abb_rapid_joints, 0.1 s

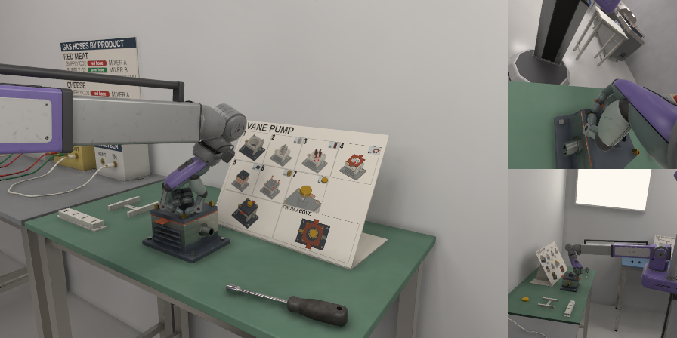R joints -2 83 226 20 -112 -145, 656 64 912, 4 -1 -100, -86 51 -3, 0, tips 17 37 104, 19 56 103, 6 34 81, -8 30 73, -17 31 64. Torso joints 700. Base. Camera 194 -651 1235, 67 70 -25, 73 -69 -1
MoveAbsJ [-1.7,83.3,226.3,20.0,-112.4,-145.1], vmax, fine, tool0;
g_MoveTo 0.0;
Set_thumb [17.4,37.4,103.9];
Set_index [19.4,55.6,102.6];
Set_middle [6.3,33.7,80.9];
Set_ring [-8.2,29.9,73.3];
Set_little [-16.6,31.0,64.4];
Set_torso [699.6];
Set_base [0.0,0.0,0.0];

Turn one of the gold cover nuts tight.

MoveAbsJ [2.3,82.6,199.4,31.5,-102.2,-119.8], vmax, fine, tool0;
Set_thumb [20.8,59.6,87.5];
Set_index [24.5,36.3,87.1];
Set_middle [6.8,32.7,76.9];
Set_ring [-8.2,28.9,69.3];
Set_little [-15.6,30.0,60.4];
Set_base [-0.1,0.1,0.0];
